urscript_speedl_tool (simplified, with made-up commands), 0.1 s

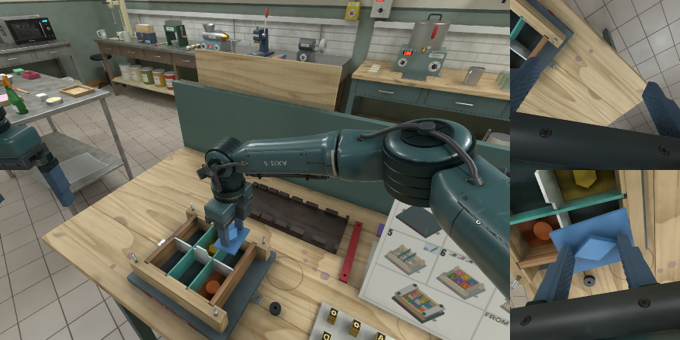R -53 458 381, 0 100 -1, 50 1 87, 47. L -371 277 304, 0 100 1, -100 0 0, 110. Base. Head 0 36. Camera 593, 0 59 81, 100 0 0

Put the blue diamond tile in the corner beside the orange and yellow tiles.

right: speedl(in_tool([-0.001, 0.001, 0.096, 0.00, 0.00, 0.00]), a=5)
right: rq_move(170)
left: speedl(in_tool([0.000, 0.000, 0.000, 0.00, 0.00, 0.00]), a=5)
left: rq_move(0)
set_base([0.000, 0.000, 0.00])
set_head([0.00, 0.00])
